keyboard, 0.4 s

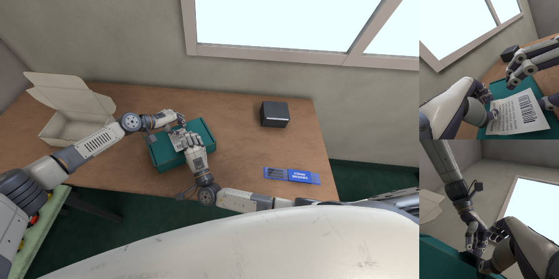R -100 596 374, -41 27 87, -8 -96 26, 52, tips 16 7 124, 21 74 125, 3 74 126, -13 74 122, -27 77 109. L -130 622 456, 34 93 14, -66 34 -67, 22, tips 18 -29 124, 21 -65 125, 4 -66 125, -12 -66 121, -27 -68 109. Base. Head -14 57. Camera 720, 0 84 54, 100 0 0

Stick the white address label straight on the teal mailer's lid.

R> d15 r2 s32 k3 l1 x1 thumb -1 4 1 L> z11 thumb -2 1 0
